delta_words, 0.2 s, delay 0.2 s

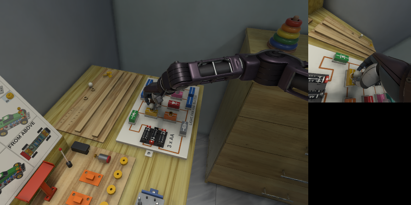R 0 495 495, 0 100 0, -71 0 71, 11, tips 13 23 104, 14 57 105, 6 38 58, -9 35 51, -18 34 46. Base. Camera 568, 1 70 72, 100 -2 0

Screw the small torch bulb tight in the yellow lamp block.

R right 0 close 11t490510500i510490499m500500500r500500500l501500499 B500500500
